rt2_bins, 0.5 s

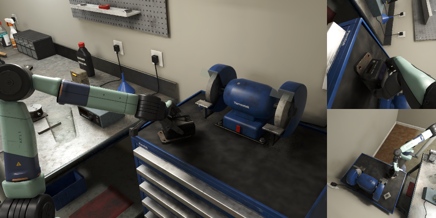R 95 560 61, 32 56 -77, -87 49 0, 68, tips 16 5 124, 21 89 125, 4 89 125, -12 84 122, -28 85 109. Camera 738 -102 679, -63 59 -51, 72 69 -8

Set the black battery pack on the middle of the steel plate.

0 122 127 128 127 128 125 113 128 128 128 128 128 128 128 128 128 128 128 128 128 128 128
